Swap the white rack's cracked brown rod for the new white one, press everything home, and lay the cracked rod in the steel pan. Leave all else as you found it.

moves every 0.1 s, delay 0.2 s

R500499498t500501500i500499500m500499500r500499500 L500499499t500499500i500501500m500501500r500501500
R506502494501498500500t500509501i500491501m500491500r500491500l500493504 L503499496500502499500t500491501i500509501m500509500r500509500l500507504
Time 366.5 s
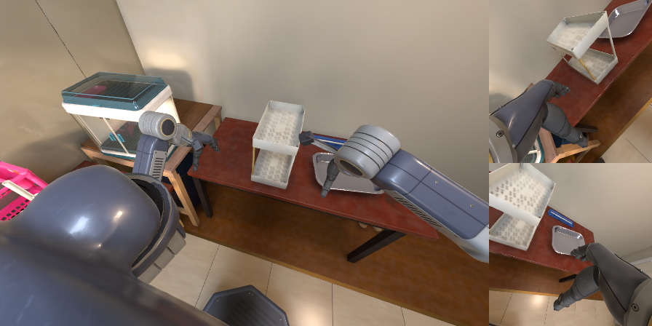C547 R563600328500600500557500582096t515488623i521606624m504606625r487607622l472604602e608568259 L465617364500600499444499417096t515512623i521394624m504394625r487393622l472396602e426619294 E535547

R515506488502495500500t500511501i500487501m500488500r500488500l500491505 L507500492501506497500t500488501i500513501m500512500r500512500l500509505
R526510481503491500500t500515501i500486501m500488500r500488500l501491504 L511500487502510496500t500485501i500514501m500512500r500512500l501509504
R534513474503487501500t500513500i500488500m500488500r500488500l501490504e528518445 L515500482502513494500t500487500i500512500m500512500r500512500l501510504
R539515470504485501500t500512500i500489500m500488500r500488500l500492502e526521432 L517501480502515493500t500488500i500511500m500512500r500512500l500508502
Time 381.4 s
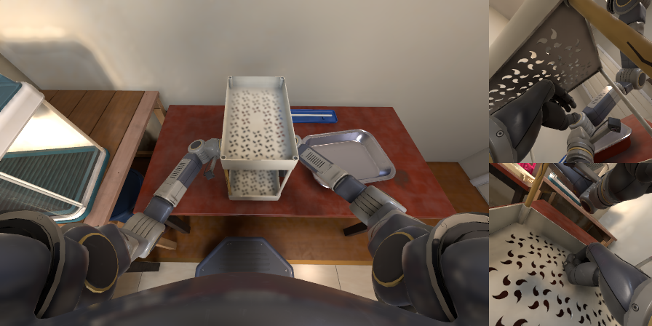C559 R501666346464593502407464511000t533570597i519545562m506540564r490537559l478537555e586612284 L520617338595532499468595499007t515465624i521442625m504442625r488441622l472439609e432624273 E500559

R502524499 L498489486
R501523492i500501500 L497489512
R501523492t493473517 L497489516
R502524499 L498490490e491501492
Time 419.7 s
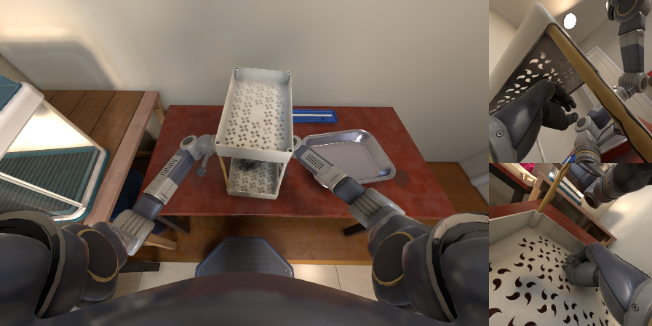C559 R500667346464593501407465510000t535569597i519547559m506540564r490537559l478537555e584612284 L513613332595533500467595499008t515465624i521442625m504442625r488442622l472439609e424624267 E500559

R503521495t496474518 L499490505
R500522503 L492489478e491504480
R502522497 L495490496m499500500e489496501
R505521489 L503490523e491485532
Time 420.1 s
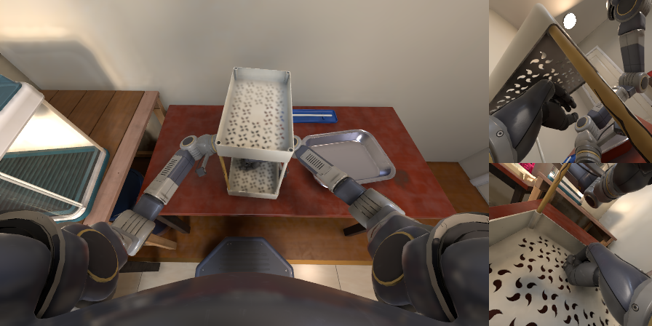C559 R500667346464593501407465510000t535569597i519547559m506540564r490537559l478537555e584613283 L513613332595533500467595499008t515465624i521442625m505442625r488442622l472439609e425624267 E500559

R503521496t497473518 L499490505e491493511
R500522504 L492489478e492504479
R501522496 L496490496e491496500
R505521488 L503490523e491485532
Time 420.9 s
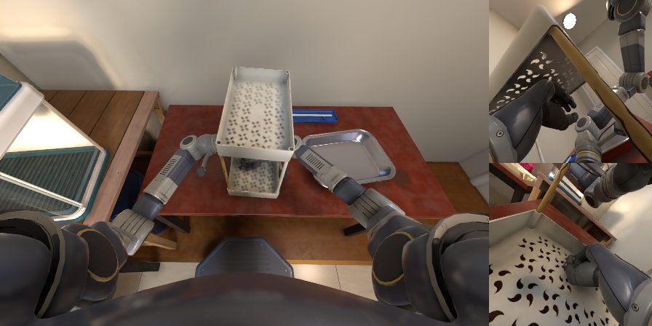C559 R500667346464593501407464510000t535569597i519547559m506540564r490537559l478537555e584613283 L513613332595533500467595499008t515465624i521442625m504442626r488442622l472439609e424624267 E500559

R504521495 L499490506
R500522504 L492489478
R501522497t499473517 L496490496m500500499
R505521488e501507489 L503490523e489484533
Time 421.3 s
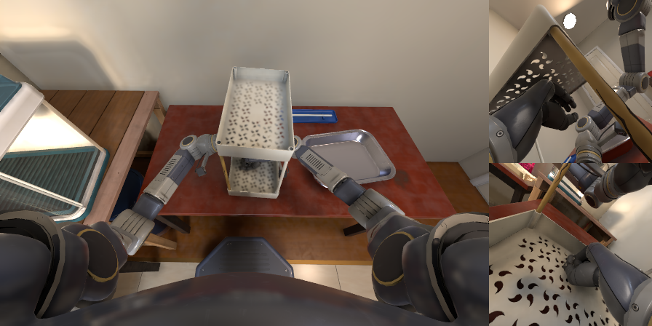C559 R500667346464593501407464510000t535569598i519547559m506540564r490537559l478537555e584613283 L513613332595533500467595499008t515465624i521442625m504442626r488442622l472439609e425624267 E500559

R504521495 L499490505
R500522504 L492489479m501499500
R501521497 L495490496
R504521489 L502489523
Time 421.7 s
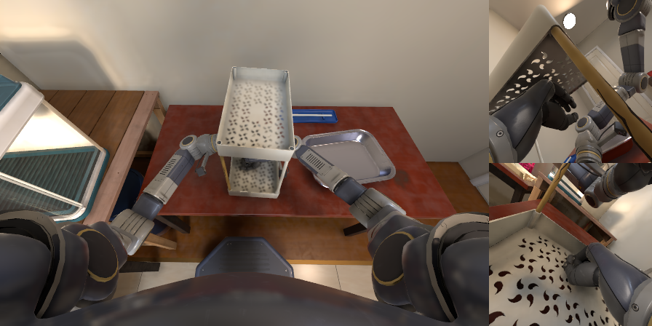C559 R500667346464593501407465510000t535569597i519547559m506540564r490537559l478537555e584612284 L513613333594533500467594499007t515465624i521442625m504442625r488442622l472439609e424624267 E500559

R503521495 L499490505e489491512
R500521503t498472517 L492489478
R501521496 L495490496m499500500
R504521489 L503490523
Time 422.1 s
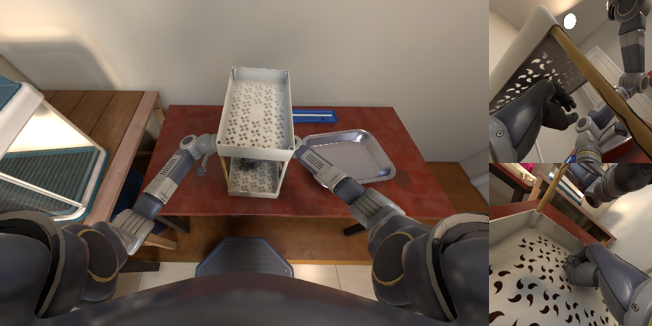C559 R500667346464593501407465510000t535569597i519547559m506540564r490537559l478537555e584613283 L513613332595533500467595499008t515465624i521442625m505442625r488442622l472439609e424624267 E500559

R503521496 L499490506
R501522504 L491489479m500500501e489503481
R502522496 L495490496e488495501
R504521488 L503489523e491485532
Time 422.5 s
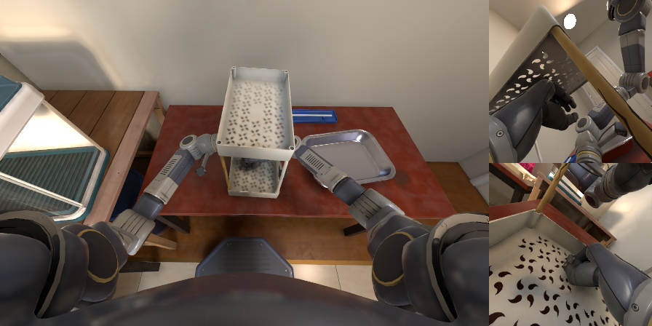C559 R500667346464593501407464510000t535569597i519547559m506540564r490537559l478537555e584613283 L513613333595533500467595499008t515465624i521442625m504442625r488442622l472439609e424624267 E500559

R503521496 L499490505e491493511
R500522504t498473517 L491489478
R501522496t498473517 L495490496
R504521488 L503489523
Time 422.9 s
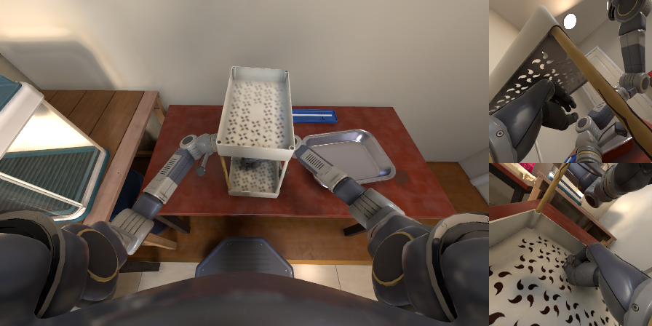C559 R500667346464593501407465510000t535569597i519547559m506540564r490537559l478537555e584613283 L513612333595533500467595499007t515465624i521442625m504442626r488442622l472439609e424624267 E500559

R504521496 L499490506m500499499
R500522504 L491489479e489503481
R501522496e496503499 L495490496e488495501
R504521488e501506489 L502489523e491484532
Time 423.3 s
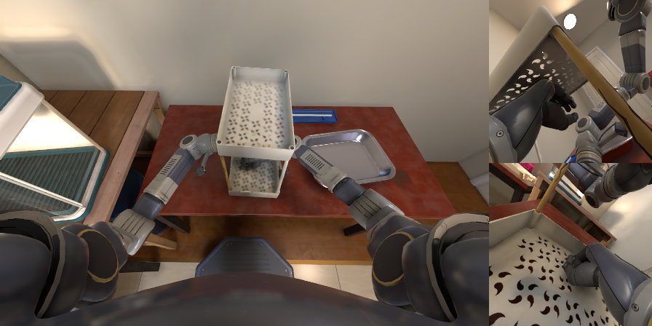C559 R500667346464593501407464510000t535569597i519547559m506540564r490537559l478537555e584613283 L513612333595533500467595499007t515465624i521442625m504442625r488442622l472439609e424624267 E500559

R504521496 L499490506e491492511
R500522504t499474517 L491489479m500499501e491504480
R501522496 L495489495e490497500
R504521488 L503489523e491485531
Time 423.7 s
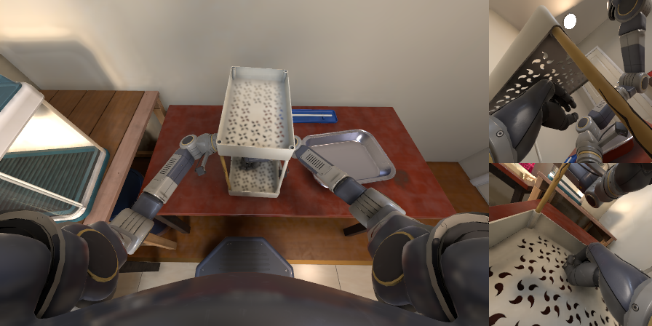C559 R500667346464593501407465510000t535569597i519547559m506540564r490537559l478537555e584612284 L512612333595533500467595499008t515465624i521442625m504442625r488442622l472439609e424623267 E500559

R504521496 L499490506e491492512
R501522504 L491489479e491504480
R501521496 L495489496m499500500e490496500
R504521488 L502489523e491484531
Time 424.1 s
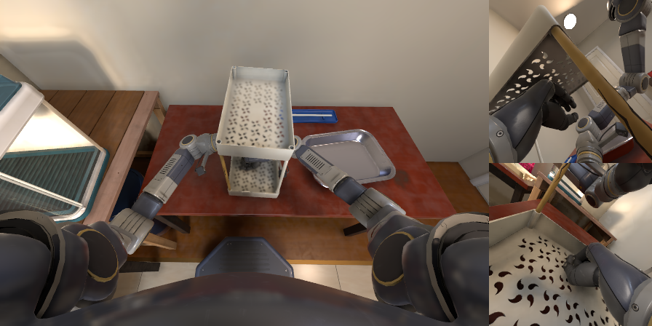C559 R500667346464593501407464510000t535569597i519547559m506540564r490537559l478537555e584612284 L512612333595533500467595499008t515465624i521442625m504441626r488442622l472439609e424623267 E500559

R503521496t497474517 L498490505e491492511
R500521504 L491489479m500501500e491504480
R501521496 L495489496e490497501
R505521488 L503489525e491484534
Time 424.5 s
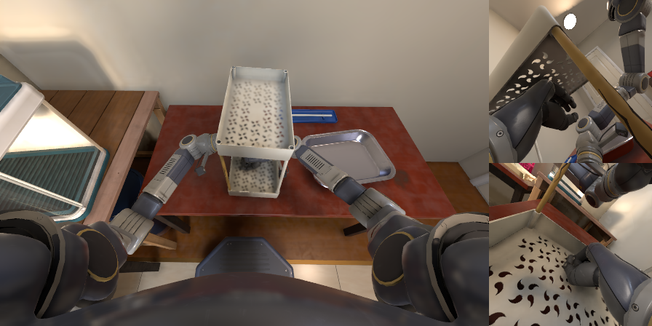C559 R500667346465593501407465510000t535569597i519547559m506540564r490537559l478537555e584612284 L512612333595533500467595499008t515465624i521442625m503442625r488442622l472439609e424623267 E500559

R505521492 L501489517m501500500
R502522498 L495489494
R500522498 L493489490m500499500
Rt499474517 Lm500499500
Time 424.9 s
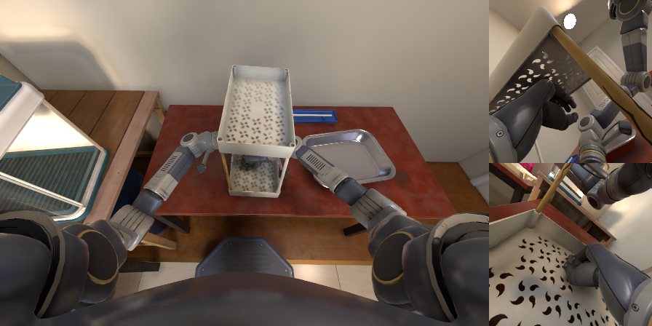C559 R501667345465593501407465510000t533569598i519547559m506540564r490537559l478537555e585613282 L513612336595532500468595500007t515465624i521442625m504443625r488442622l472439609e424622271 E500559

hold
hold
hold
R502522493 L498489507
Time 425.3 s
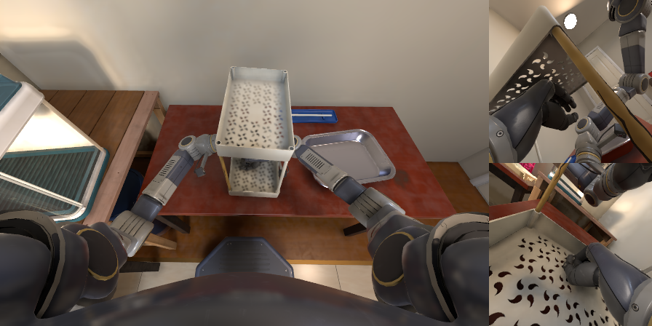C559 R501667345465594501407465510000t534569598i519547559m506540564r490537559l478537555e585613283 L513612335595532500468595499007t515465624i521442625m504442625r488442622l472439609e424623270 E500559

R503522492 L498489510m500499500
R501522498 L495490493
R499522503 L492490479
R502522496 L497490501e489492508
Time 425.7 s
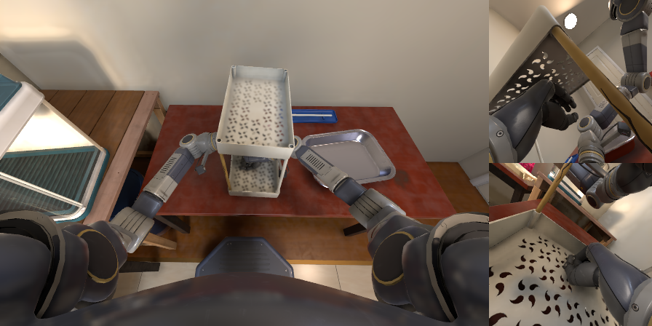C559 R501667345465593501407465510000t534569598i519547559m506540564r490537559l478537555e585613283 L513612335595532500468595499008t515465624i521442625m504442625r488442622l472439609e424623270 E500559

R506522488 L502490526e489482536
R504522495 L498490506e490492512
R499522503 L492489479e491504480
R501522496 L495490497e491496501
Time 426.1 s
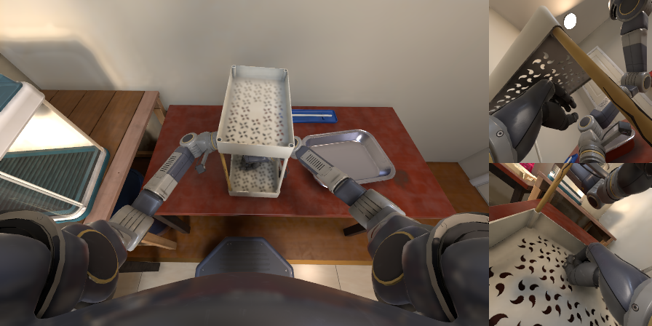C559 R501667345464593501407464510000t534569597i519547559m506540564r490537559l478537555e585613282 L513612337595533499467595500008t515465624i521442625m504442625r488442622l472439609e424622272 E500559

R505522488 L502490524e491484532
R504522495 L499490505
R499522503 L493489479
R501522496t499474517 L495490496
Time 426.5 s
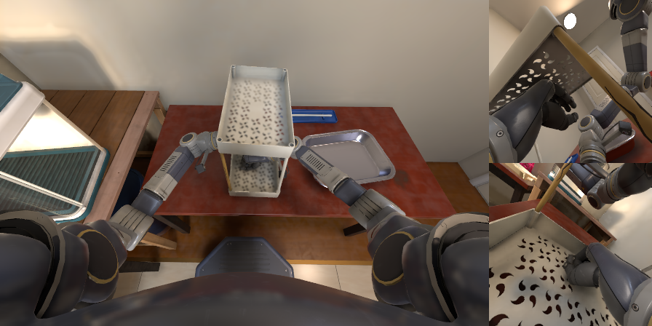C559 R501667345464593501407464510000t534569597i519547559m506540564r490537559l478537555e585613282 L513612337595533499467595500008t515465624i521442625m504442625r488442622l472439609e424622272 E500559

R504522488t497473517 L501490523
R503522495 L499490506e489491513
R500522503 L493489479e488502482
R502522496 L495490496e490496501
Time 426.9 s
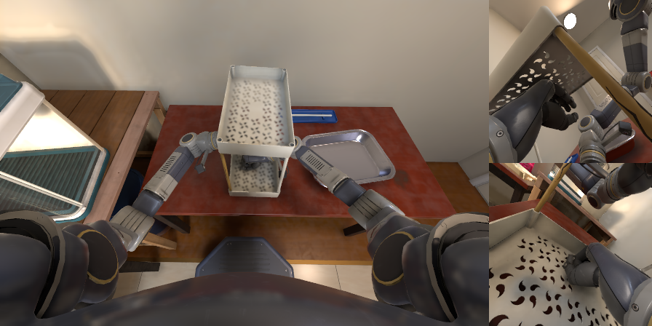C559 R501667345464593501407464510000t534569597i519547559m506540564r490537559l478537555e585613282 L513612337595533499467595500008t515465624i521442625m504442625r488442622l472439609e424622272 E500559

R505522488 L502490524e492484531
R503522496 L499490506e491492512
R499522503 L492489479e491504480
R501522496 L495490496e490496501
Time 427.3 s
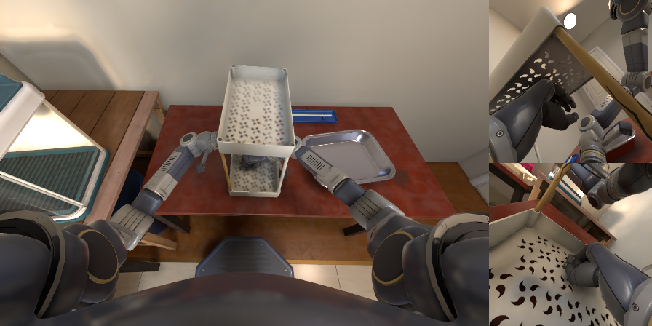C559 R501667345464593501407464510000t534569597i519547558m506540564r490537559l478537555e585613282 L513612337595532499468595500008t515465624i521442625m504442625r488442622l472439609e424622272 E500559

R505522488 L502490523
R503522495 L499490506
R499522503 L492489477m499500500
R500522500t498473518 L493490485
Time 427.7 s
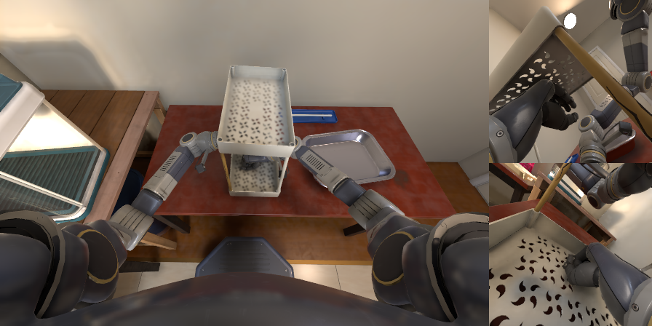C559 R501667345464593501407464510000t534569597i519547558m506540564r490537559l478537555e585613282 L513612337595532499468595500008t515465624i521442625m504442625r488442622l472439609e424622272 E500559

R503521494 L499490508
L500490513
R504521495 L499490506
Lm501500501
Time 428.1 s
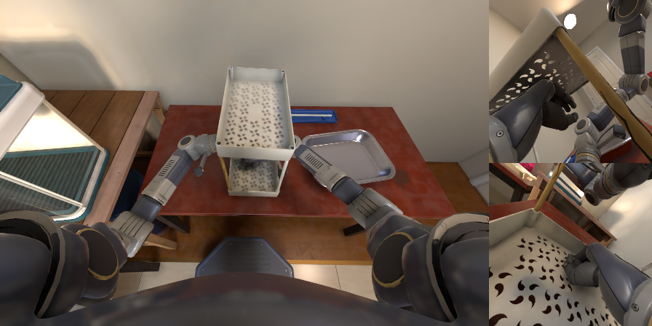C559 R501667345465593501407465510000t534569597i519547559m506540564r490537559l478537555e584613282 L513612336595532499468595499007t515465624i521442625m503442625r488442622l472439609e425622271 E500559

hold
hold
R503522493t498472518 L498491508e488490514
R503522492 L498492510
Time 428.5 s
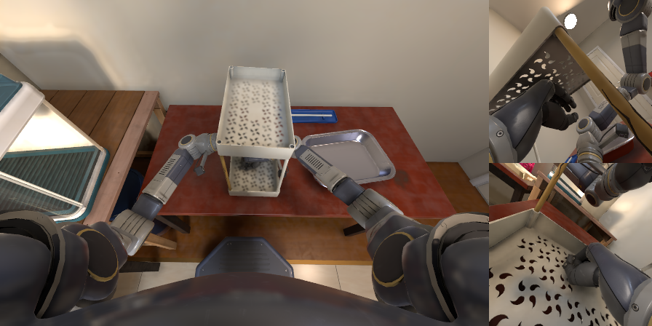C559 R501667345465593502407465510000t534569598i519547559m506540564r490537559l478537555e584613282 L513612336595532500468595499007t515465624i521442625m504442626r488442622l472439609e425622271 E500559

R502522498 L497493492m500499499
R502523502 L496494478
R502523496e496504497 L497495501
R503523489 L499496527
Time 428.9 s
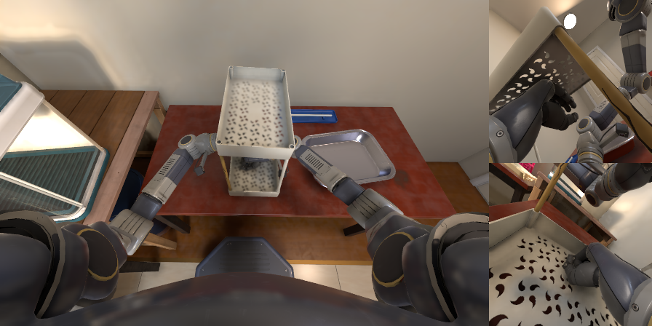C559 R501667346464593501407465510000t535569598i519547559m506540564r490537559l478537555e584613283 L512612334594533500467594499007t515465624i521442625m504442625r488442622l472439609e424623268 E500559

R503523495 L499496507e491492511
R502523502 L497495478e492505480
R502523496i500500499 L498495495e493498499
R502523489 L501495524e494486528
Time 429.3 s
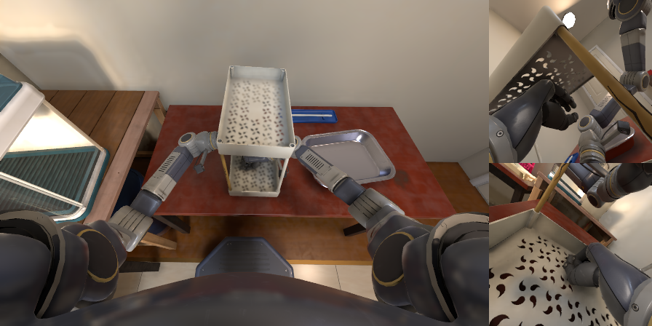C559 R501667346465593501407465510000t535569598i519547559m506540564r490537559l478537555e584613284 L512612334594534500466594500008t515465624i521442625m504442625r488442622l472439609e423623269 E500559

R502523495 L499496507e494494509
R502523502t500471518 L497495477e495507478
R502523496 L498495495m500500501e494499498
R503523489 L501495524e495487528
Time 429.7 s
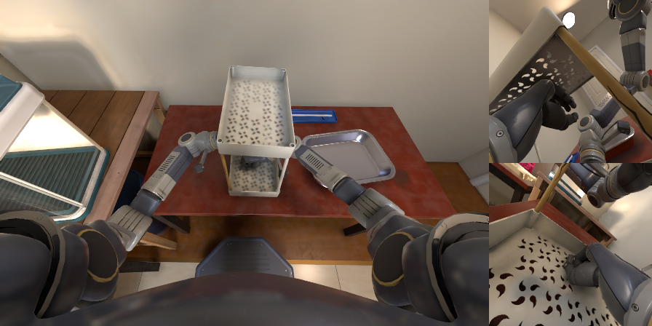C559 R501667346465593501407465510000t535569597i519547558m506540564r490537559l478537555e584613284 L512612334594534500466594500008t515465624i521442625m504442625r488442622l472439609e423622270 E500559

R502523495 L499496506e495494509
R502523502 L497495477m499501500e495506478
R502523496 L498495495e494499498
R503523489 L501496524e495487528
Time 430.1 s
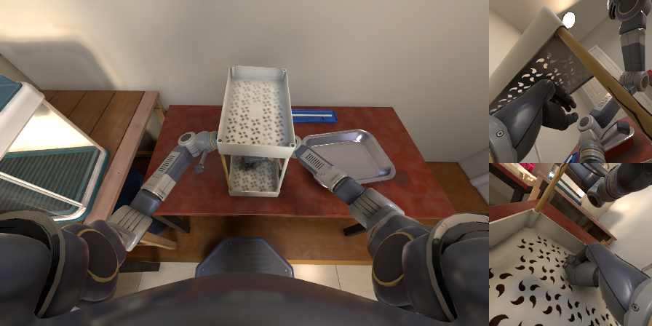C559 R501667346465593501407465510000t535569597i519547558m506540564r490537559l478537555e584613284 L512612334594534500466594500008t515465624i521442625m504442626r488442622l472439609e423622270 E500559

R502523495t498471518 L500496507e495494509
R502523502 L498495478e495507479
R502523496 L498495495m501500499e494500498
R502523489i500500501 L500496524e495487527
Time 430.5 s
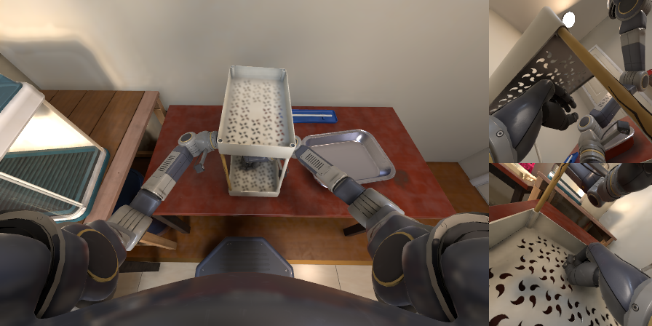C559 R501667346465593501407465510000t535569597i519547558m506540564r490537559l478537555e584613284 L512612334594534500466594500007t515465624i521442625m503443626r488442622l472439609e423622270 E500559

R502523495 L499496507m501499499e495494509
R502523502 L498495477m500499500e495506478
R502523496 L498495494e495499497
R503523489 L500496524m500499501e495487528
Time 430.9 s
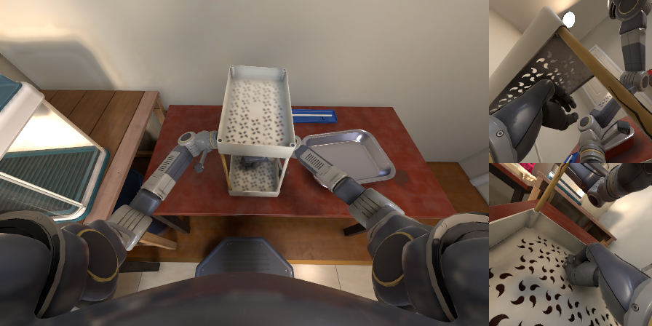C559 R501667346465593501407465510000t535569597i519547558m506540564r490537559l478537555e584613284 L512612334594535500465594500007t515465624i521442625m504442625r488442622l472439609e423622270 E500559

R502523495 L499496507e495494510
R502523502 L498495478e495507479
R502523496 L499495495e495499497
R502523489 L500496524e495487527
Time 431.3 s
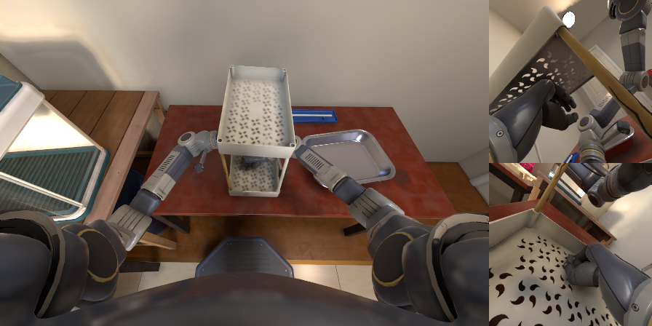C559 R501667346465593501407465510000t535569597i519547558m506540564r490537559l478537555e584613284 L512612335594535500465594500008t515465624i521442625m504442625r488442622l472439609e423622270 E500559

R502523495t497471518 L499496507e495494509
R502523502 L498495477e495507478
R502523496 L498496495e495499497
R503523489 L500496524e495487528
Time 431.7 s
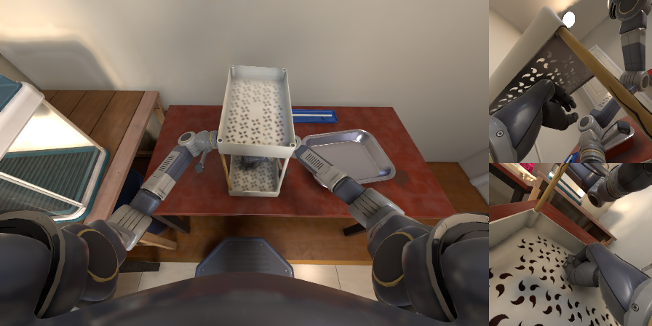C559 R501667346465593501407465510000t535569597i519547558m506540564r490537559l478537555e584613284 L512612334594535500465594500008t515465624i521442625m504442625r488442622l472439609e423622270 E500559

R502523495 L499496507e494494509
R502523502 L498495478m499500500e495507478
R502523496t499471517 L499496495e495499497
R503523489 L500496524
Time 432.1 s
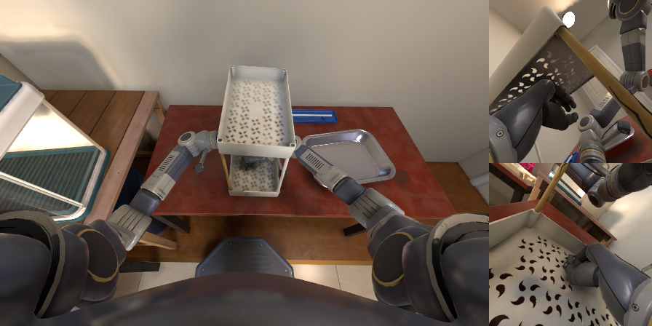C559 R501667346465593501407465510000t535569597i519547558m506540564r490537559l478537555e584613284 L512612335594535500465594500008t515465624i521442625m504442625r488442622l472439609e423622270 E500559

R502523495 L499496507
R502523502 L498495477
R502523496 L498496495e493499498
R503523489 L500496524m501500500e493486529
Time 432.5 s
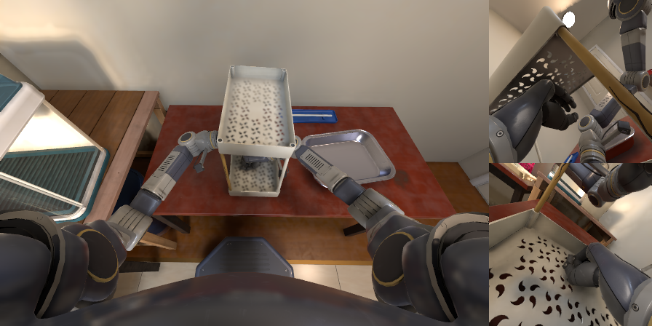C559 R501667346465593501407465510000t535569597i519547558m506540564r490537559l478537555e584613284 L512612334594535500465594500008t515465624i521442625m503442625r488442622l472439609e423623270 E500559

R503523495 L499496507e494494510
R502523502 L498495477e495506478
R502523496 L499496495
R503523489 L501496524
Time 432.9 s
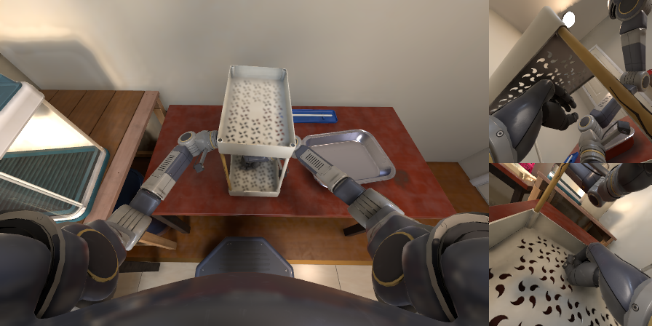C559 R501667346465594501407465510000t535569597i519547558m506540564r490537559l478537555e584613284 L512612334594535500465594500008t515465624i521442625m504442625r488442622l472439609e423622270 E500559

R503523495t498472517 L499496507
R502523502t499472517 L497496478e494506479
R502523496 L498496495e493498499
R503523489 L501496524e495487528
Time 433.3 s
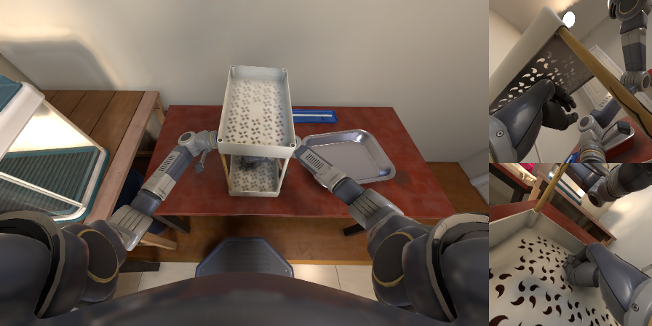C559 R501667346465594501407465510000t535568597i519547558m506540564r490537559l478537555e584613284 L512612335594535500465594500008t515465624i521442625m504442625r488442622l472439609e423622270 E500559

R503523495 L500496507e495495509
R502523502t499473517 L498496477e495507478
R502523496t499473517 L498496495e495499497
R503523490t497473517 L500496524e496487528
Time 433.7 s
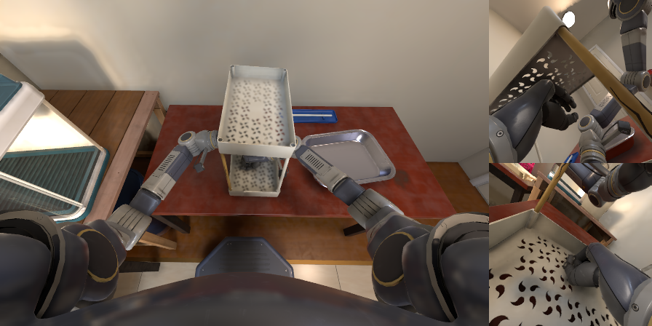C559 R501667346465594501407465510000t535568597i519547558m506540564r490537559l478537555e584613283 L512612335594535500465594500008t515465624i521442625m504442625r488442622l472439609e423622270 E500559

R503523495 L499496507m499500500e495494509
R502523502t499473517 L498496478e495507479
R502523496 L499496495e495499498
R503523489 L501496526e496486529
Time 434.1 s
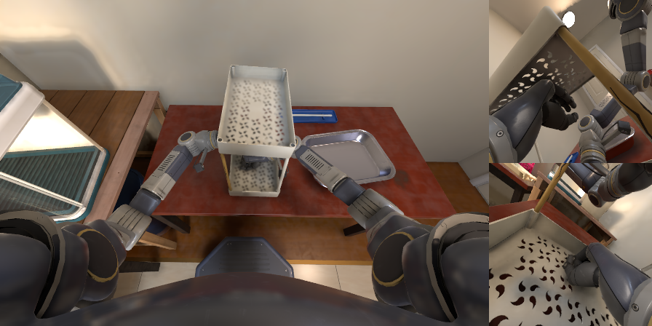C559 R501667346465594501407465510000t535568597i519547558m506540564r490537559l478537555e584613283 L512612335594535500465594500007t515465624i521442625m504442625r488442622l472439609e423622270 E500559

R503523492t498474517 L500496518
R502523496 L498495493
R502523497 L498495488m501500500
Rt499474517
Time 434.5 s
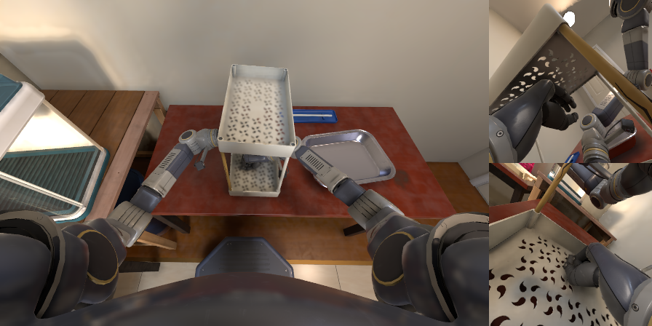C559 R501667345465594501407465510000t533569597i519547558m506540564r490537559l478537555e585613282 L513612338594534500466594500007t515465624i521442625m503442625r488442622l472439609e423621273 E500559

hold
Ri500500499
hold
hold
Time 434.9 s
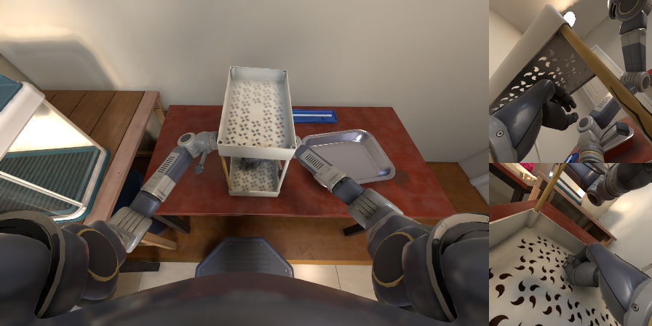C559 R501667346465593502407465510000t534569597i519547558m506540564r490537559l478537555e584613283 L513612337594534499466594500007t515465624i521442625m504442625r488442622l472439609e423621273 E500559

L499496500
hold
Rt499475517
hold
Lm499499500
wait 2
R502523493 L500497506
L501496507
R502523498 L500496488
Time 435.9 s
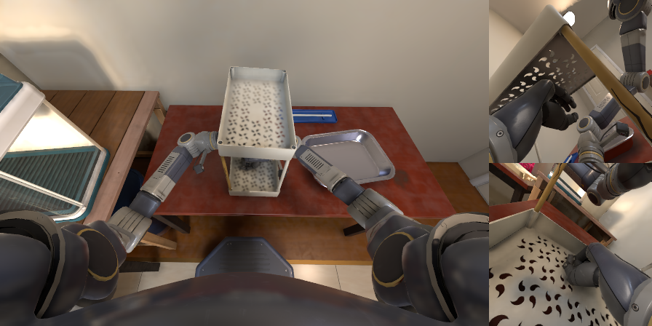C559 R501667346465593502407465510000t534569597i519547558m506540564r490537559l478537555e585614283 L513611337594534499466594500008t515465624i521442625m503442625r488442622l472439609e423621274 E500559

R502523502 L499496474m501500500e495507476
R502523495t499475517 L501496496e494497501
R503523489 L503495522e495487528
R502523495t498475517 L501495504m500501500e495496507
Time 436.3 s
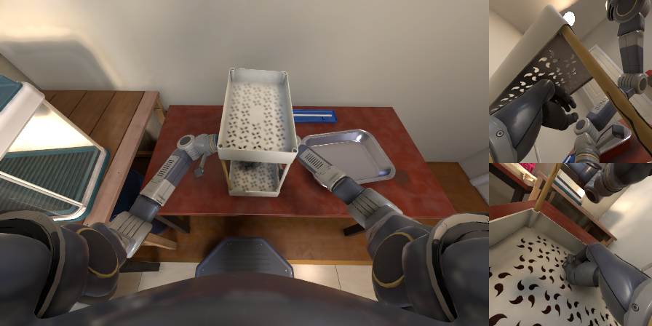C559 R501667346465594501407465510000t535569597i519547558m506540564r490537559l478537555e584613283 L513612333594534499466594499008t515465624i521442625m504441625r488442622l472439609e423622270 E500559

R501522502 L499495475e496507477
R501522496 L499495494
R502522489 L501495523
R502522495 L500495505
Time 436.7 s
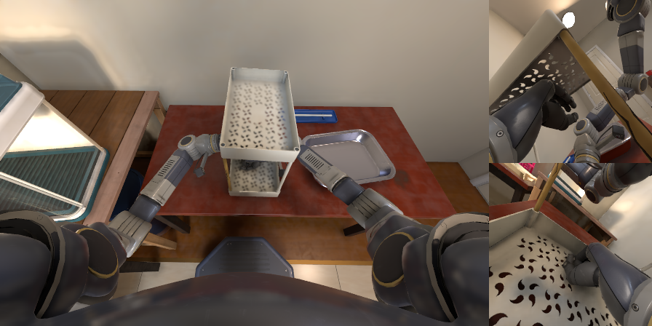C559 R501667346465594501407465510000t536569596i519547557m506540564r490537559l478537555e584613283 L513611332594534500466594499007t515465624i521442625m504442625r488442622l472439609e423623269 E500559

R501523502 L499495477e495506479
R501522496 L499495495e493498499
R502522490 L501495523e493486529
R501522496t497475518 L500496506m500499500e494494510
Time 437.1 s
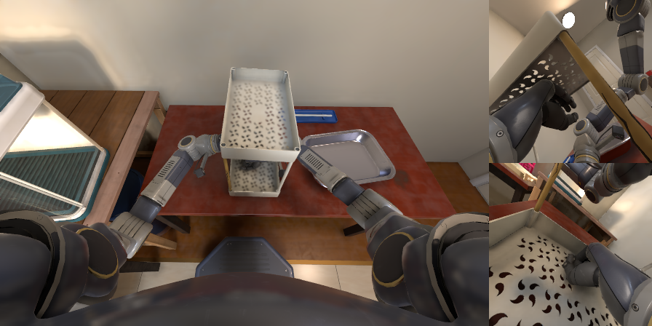C559 R501667346465593501407465510000t536569596i519547557m506540564r490537559l478537554e584614283 L514611332594534500466594499007t515465624i521442625m504443625r488442622l472439609e423623269 E500559

R501523502 L498495477e496506479
R501522496 L499495494e495499498
R502522490i500500501 L501495523e494487529
R501523496t497474517 L500496506e494495510
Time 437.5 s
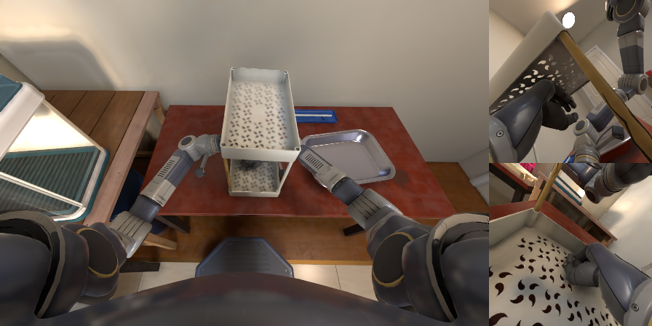C559 R501667346464593501407465510000t535569597i519547557m506540564r490537559l478537555e584614283 L514611332594534500466594499008t515465624i521442625m504442625r488442622l472439609e423623269 E500559

R501523503 L498495477e496507479
R501522497 L499495494e495499498
R501522490t496474518 L501495524e494487529
R501522496 L500496506e494494510
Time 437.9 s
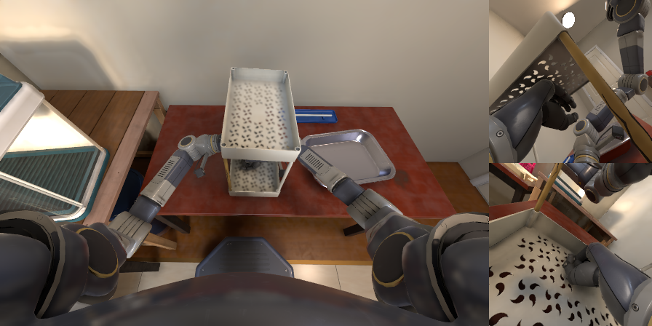C559 R501667346464593501407465510000t535569596i519547558m506540564r490537559l478537554e584614283 L514611332594534500466594499008t515465624i521442625m504442625r488442622l472439609e423623269 E500559

R501523503 L499495476
R501522497t497473518 L499495494
R501522490e499506490 L500495524
R501522496 L500496506
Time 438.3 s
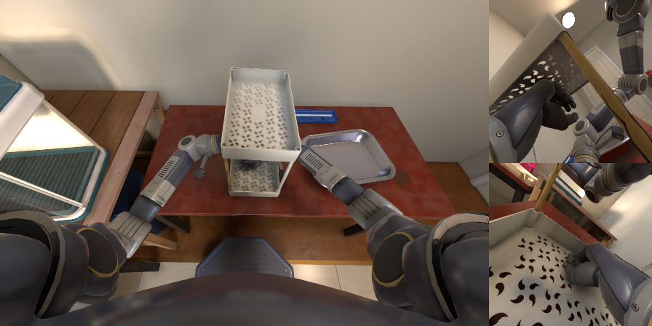C559 R501667346464593501407465510000t536569596i519547558m506540564r490537559l478537555e584614283 L514611331594534500466594499008t515465624i521442625m504442625r488442622l472439609e423623269 E500559

R501523503 L499495477e495505479
R501522497 L499496494e493498499
R502522490 L500495524e493487529
R501523496 L500496506e494495510
